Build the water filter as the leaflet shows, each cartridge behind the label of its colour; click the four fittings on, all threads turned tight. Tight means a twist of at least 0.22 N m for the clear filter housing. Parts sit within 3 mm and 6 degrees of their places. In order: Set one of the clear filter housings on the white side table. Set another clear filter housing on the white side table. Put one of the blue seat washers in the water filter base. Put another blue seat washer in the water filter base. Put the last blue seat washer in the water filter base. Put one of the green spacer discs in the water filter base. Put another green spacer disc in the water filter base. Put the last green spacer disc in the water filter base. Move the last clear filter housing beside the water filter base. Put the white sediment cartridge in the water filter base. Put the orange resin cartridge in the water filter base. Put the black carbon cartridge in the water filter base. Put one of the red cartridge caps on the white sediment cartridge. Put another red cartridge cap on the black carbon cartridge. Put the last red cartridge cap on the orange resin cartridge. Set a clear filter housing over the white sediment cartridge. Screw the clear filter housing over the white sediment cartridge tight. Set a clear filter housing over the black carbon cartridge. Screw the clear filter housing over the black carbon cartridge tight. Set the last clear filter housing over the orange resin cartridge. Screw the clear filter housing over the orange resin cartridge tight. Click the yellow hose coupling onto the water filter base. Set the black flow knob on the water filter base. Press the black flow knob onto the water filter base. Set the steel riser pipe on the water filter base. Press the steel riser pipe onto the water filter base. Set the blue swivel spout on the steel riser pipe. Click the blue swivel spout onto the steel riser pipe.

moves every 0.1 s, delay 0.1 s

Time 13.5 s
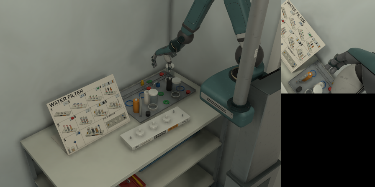C537 R525741618500600500419500559071t515504625i524590626m506590625e584611581

R500502500
R500506500e500506500
R500511500e501512499
R500515500e502516499
R500518500e501519500
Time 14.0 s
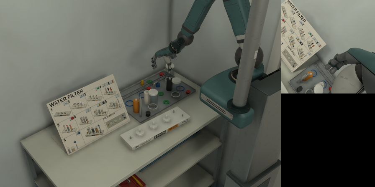C537 R525744618500600500419500559071t515504625i524590626m506590625e584613581

R500522500e499521501
R500526500e496524503
R500526500e496524503
R500523500e499522501
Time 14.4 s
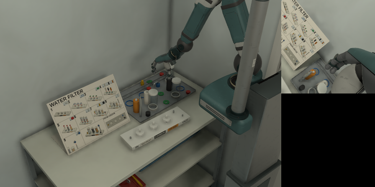C537 R525753618500600500419500559071t515504625i524590626m506590625e583622581

R501520500e501521500
R501520500e501521500
R500521500e500521500
R500522501e499522501
